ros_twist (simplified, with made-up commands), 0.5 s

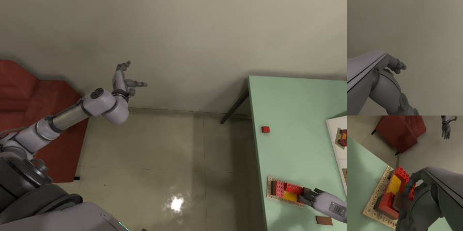R 458 -481 70, 29 12 -95, -18 98 7, 15, tips 15 25 109, 23 65 110, 5 44 65, -12 42 58, -28 40 52. L 463 401 247, 83 -5 -56, -23 -94 -25, 96, tips 15 12 123, 26 -106 124, 5 -106 125, -16 -106 122, -40 -102 103. Base. Camera 207 31 832, 30 20 -93, 56 -83 0

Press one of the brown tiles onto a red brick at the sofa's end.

right_twist: {linear: {x: 0.000, y: 0.002, z: -0.005}, angular: {x: 0.00, y: -0.01, z: -0.01}}
right_gripper: {position: 0.000}
right_thumb: {thumb_x: -0.001, thumb_y: -0.002, thumb_z: 0.000}
right_index: {index_x: 0.000, index_y: 0.000, index_z: 0.000}
right_middle: {middle_x: 0.000, middle_y: 0.000, middle_z: 0.002}
right_ring: {ring_x: 0.000, ring_y: -0.002, ring_z: 0.003}
right_little: {little_x: 0.000, little_y: -0.003, little_z: 0.005}
left_twist: {linear: {x: 0.000, y: 0.000, z: 0.000}, angular: {x: 0.00, y: 0.00, z: 0.00}}
left_gripper: {position: 0.096}
left_thumb: {thumb_x: 0.000, thumb_y: 0.000, thumb_z: 0.000}
left_index: {index_x: 0.000, index_y: 0.000, index_z: 0.000}
left_middle: {middle_x: 0.000, middle_y: 0.000, middle_z: 0.000}
left_ring: {ring_x: 0.000, ring_y: 0.000, ring_z: 0.000}
left_little: {little_x: 0.000, little_y: 0.000, little_z: 0.000}
cmd_vel: {linear: {x: 0.000, y: 0.000}, angular: {z: 0.000}}
